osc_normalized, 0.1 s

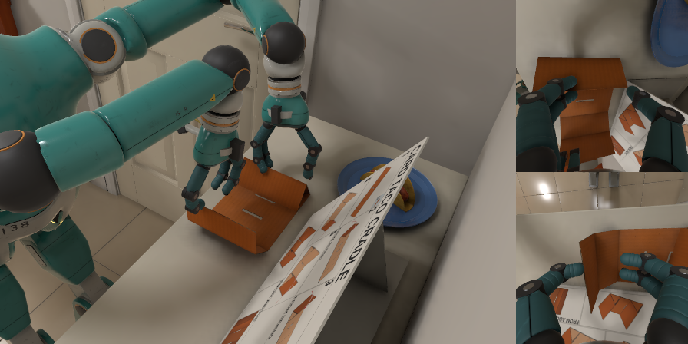R 417 167 92, 0 -17 -99, -9 98 -17, 46, tips 0 -32 129, 12 31 131, -12 31 131. L 459 341 68, 24 -17 -95, 97 13 22, 72, tips 0 45 146, 12 -44 147, -12 -44 147. Base. Camera 797 -266 686, -41 61 -68, 81 59 5

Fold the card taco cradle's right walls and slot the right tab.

[-0.005, 0.017, -0.006, 0.000, 0.000, 0.000, 0.29, 0.000, 0.000, 0.000, 0.000, 0.000, 0.000, 0.000, 0.000, 0.000, 0.000, 0.000, 0.000, 0.000, 0.000, 0.000, -0.19, 0.000, 0.000, 0.000, 0.000, 0.000, 0.000, 0.000, 0.000, 0.000, 0.000, 0.000, 0.000]
